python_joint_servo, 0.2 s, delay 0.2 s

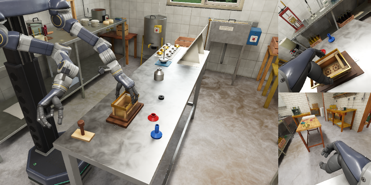R joints -53 64 87 91 -108 -56 115, 524 -361 170, 57 -40 -72, -55 -83 3, 22, tips 15 28 124, 24 65 125, 6 65 125, -10 40 66, -22 39 59. L joints 8 60 -66 65 27 -68 53, 637 3 97, 1 -8 -100, -100 0 -1, 82, tips 15 1 125, 24 -96 126, 6 -96 125, -10 -43 56, -22 -41 51. Torso joints 655. Base. Camera 1056 -748 669, -35 78 -53, 91 42 1
right.servo_j([-0.916, 1.115, 1.517, 1.586, -1.893, -0.977, 2.002])
right.gripper.move(0.022)
right.move_thumb(0.015, 0.028, 0.124)
right.move_index(0.024, 0.065, 0.125)
right.move_middle(0.006, 0.065, 0.125)
right.move_ring(-0.010, 0.040, 0.066)
right.move_little(-0.022, 0.039, 0.059)
left.servo_j([0.146, 1.049, -1.147, 1.129, 0.468, -1.191, 0.923])
left.gripper.move(0.082)
left.move_thumb(0.015, 0.001, 0.125)
left.move_index(0.024, -0.096, 0.126)
left.move_middle(0.006, -0.096, 0.125)
left.move_ring(-0.010, -0.043, 0.056)
left.move_little(-0.022, -0.041, 0.051)
torso.move(0.655)
base.move(0.000, 0.000, 0.000)

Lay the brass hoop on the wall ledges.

right.move_thumb(0.015, 0.029, 0.124)
right.move_index(0.024, 0.066, 0.125)
right.move_little(-0.021, 0.039, 0.058)
left.servo_j([0.140, 1.017, -1.155, 1.102, 0.442, -1.149, 0.929])
left.gripper.move(0.068)
left.move_thumb(0.017, -0.041, 0.122)
left.move_index(0.023, -0.076, 0.128)
left.move_middle(0.005, -0.073, 0.123)
left.move_little(-0.021, -0.041, 0.051)
base.move(0.000, 0.000, 0.001)
